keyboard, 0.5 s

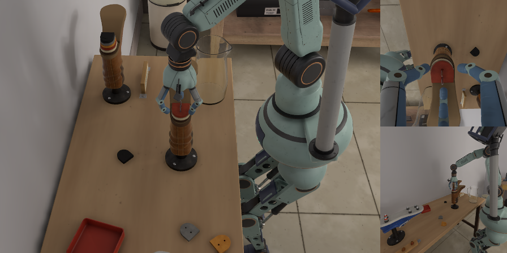R -20 877 881, -1 100 0, -84 -1 54, 62, tips 0 -39 147, 34 20 146, -34 19 147. Base. Camera 1144, 1 74 67, 100 -1 0

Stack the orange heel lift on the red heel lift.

> d14 r46 s33 q8
